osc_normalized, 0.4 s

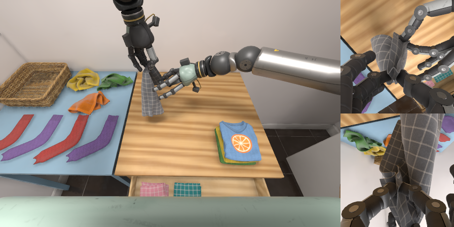R 577 29 1053, 16 88 -45, -98 18 1, 0, tips 0 -9 146, 23 78 145, 0 7 148, -23 79 145. L 564 79 1129, 0 -13 -99, -63 -77 10, 1, tips 0 7 143, 23 -39 153, 0 -12 145, -23 -25 147. Base. Head 0 54. Camera 128 -1 1444, 58 0 -82, 0 -100 0

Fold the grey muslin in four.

[-0.028, -0.131, 0.137, -0.314, 0.050, 0.064, 1.00, 0.000, 0.000, 0.000, 0.000, 0.000, 0.000, 0.000, 0.000, 0.000, 0.000, -0.009, 0.001, 0.000, 0.000, 0.000, 0.000, 0.000, 0.000, 1.00, 0.000, 0.000, 0.000, 0.000, 0.000, 0.000, 0.000, 0.000, 0.000, 0.000, 0.000, 0.000, 0.000, 0.000, 0.000, 0.000, 0.000]
